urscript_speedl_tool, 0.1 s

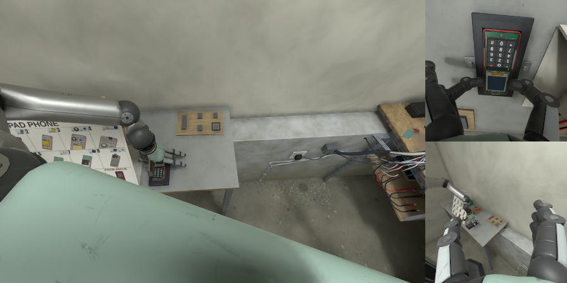R 387 200 167, -71 15 68, 69 -2 72, 126, tips 0 -75 145, 23 74 147, 0 74 147, -23 74 147. L -219 729 321, 2 100 5, -100 2 -6, 36, tips 0 28 129, 23 -101 130, 0 -26 131, -23 -100 132. Base. Head 19 60. Camera 753, 0 87 50, 100 0 0

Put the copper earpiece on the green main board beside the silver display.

speedl(in_tool([0.000, 0.000, 0.000, 0.00, 0.00, 0.00]), a=5) # right
rq_move(0) # right
set_thumb([0.000, 0.000, 0.000]) # right
set_index([0.000, 0.000, 0.000]) # right
set_middle([0.000, 0.000, 0.000]) # right
set_ring([0.000, 0.000, 0.000]) # right
speedl(in_tool([0.001, 0.005, -0.015, 0.00, 0.00, 0.00]), a=5) # left
rq_move(182) # left
set_thumb([0.000, 0.000, 0.000]) # left
set_index([0.000, 0.000, 0.000]) # left
set_middle([0.000, 0.000, 0.000]) # left
set_ring([0.000, 0.000, 0.000]) # left
set_base([0.000, 0.000, 0.00])
set_head([0.00, 0.00])
